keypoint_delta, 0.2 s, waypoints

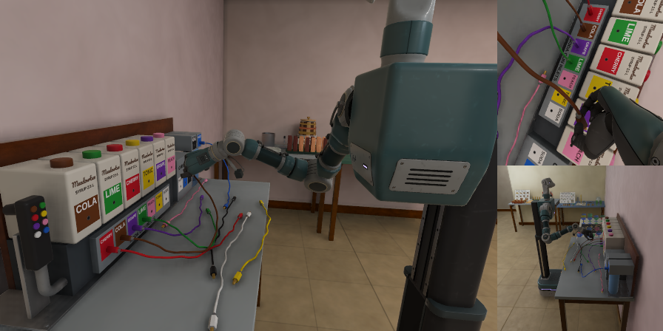R -206 272 965, -46 52 72, -76 19 -62, 4, tips 17 33 107, 18 59 109, 7 45 62, -10 43 56, -22 42 51. Base. Camera 1290, 1 23 97, 100 -3 0

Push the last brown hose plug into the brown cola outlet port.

R496469465480486497489487500t502511494i503488492m500500500r500500500l501499500 B500500500
